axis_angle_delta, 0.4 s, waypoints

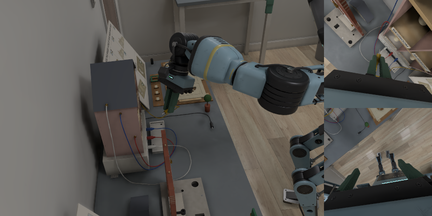R 359 67 447, 0 0 -100, 0 -100 0, 110. L 632 376 211, 21 31 -93, 83 -56 0, 10. Camera 412 1080 793, 26 -74 -62, -96 -27 -8

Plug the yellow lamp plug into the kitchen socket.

right position: 0.0 0.0 0.0
left position: 1.5 5.0 -12.5; rotation: 0.01 0.01 -1.00 28.4; gripper: 0.0
